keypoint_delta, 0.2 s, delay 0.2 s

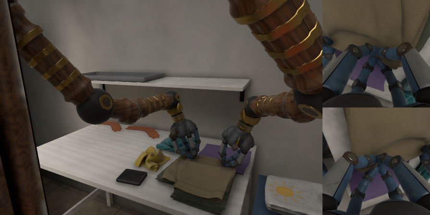R 270 478 857, -28 93 22, -26 -29 92, 8, tips 0 -13 177, 10 -2 180, 0 14 178, -10 6 172. L 133 477 931, 34 94 -11, -91 29 -31, 2, tips 0 14 175, 12 6 178, -1 -7 177, -13 -3 174. Base. Camera 545, -1 25 97, 100 3 0

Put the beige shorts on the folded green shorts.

R506511513499498504503503489t500528480i455502459m501458465r529494477 L506510513503500499495503497t500476483i458494464m502541463r533503474 B500500500
